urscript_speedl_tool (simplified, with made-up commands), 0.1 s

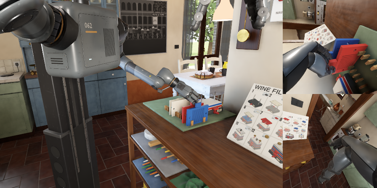R 172 -22 401, 0 100 0, 90 0 -43, 96, tips 17 -13 122, 29 106 123, 6 107 125, -18 107 121. L 284 364 993, 63 71 30, -43 0 90, 17, tips 17 -30 124, 25 -63 125, 6 -63 124, -14 -64 121. Base. Camera 499, -1 30 95, 100 3 0

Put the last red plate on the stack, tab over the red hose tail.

right: speedl(in_tool([0.000, 0.000, 0.000, 0.00, 0.00, 0.00]), a=5)
right: rq_move(0)
right: set_thumb([0.000, 0.000, 0.000])
right: set_index([0.000, 0.000, 0.000])
right: set_middle([0.000, 0.000, 0.000])
right: set_ring([0.000, 0.000, 0.000])
left: speedl(in_tool([0.019, -0.008, 0.013, 0.00, 0.00, 0.00]), a=5)
left: rq_move(210)
left: set_thumb([0.000, 0.000, 0.000])
left: set_index([0.000, 0.000, 0.000])
left: set_middle([0.000, 0.000, 0.000])
left: set_ring([0.000, 0.000, 0.000])
set_base([0.000, 0.000, 0.00])
